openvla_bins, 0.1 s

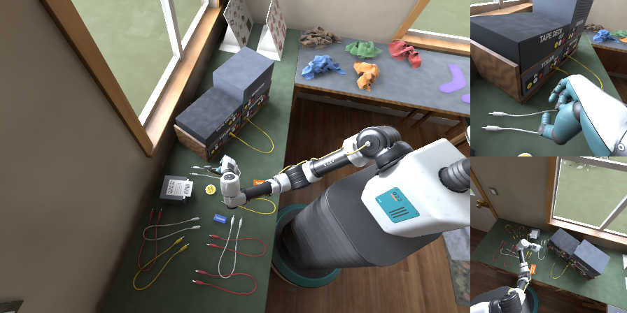R -77 50 1031, -44 19 88, 38 -84 37, 11, tips 17 29 107, 17 66 108, 6 44 74, -10 40 66, -22 39 60. Base. Camera 1054, 3 -48 -88

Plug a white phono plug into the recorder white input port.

124 135 126 126 124 124 30 128 128 128 128 128 128 128 128 128 128 128 128 128 128 128 128 128 128
